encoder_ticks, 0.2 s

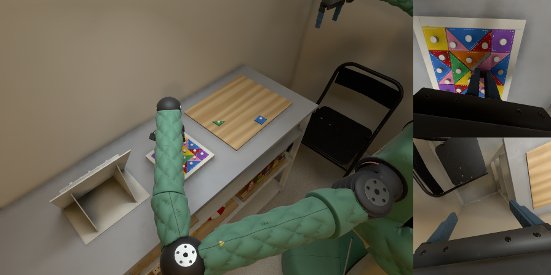R joints 120 55 -92 103 -68 108 -129, 698 -323 307, 0 0 -100, 0 100 0, 110. L joints 112 79 -106 110 96 -94 -60, 659 543 51, 0 0 -100, 100 -2 0, 11. Torso joints 454. Camera 5 847 912, 54 -38 -75, -58 -81 -1
3412,2678,1004,3215,1274,3277,575,110,3325,2944,841,3300,3136,984,1361,11,454

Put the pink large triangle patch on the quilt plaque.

3412,2678,1004,3216,1274,3277,575,110,3319,2946,840,3303,3131,991,1363,8,454
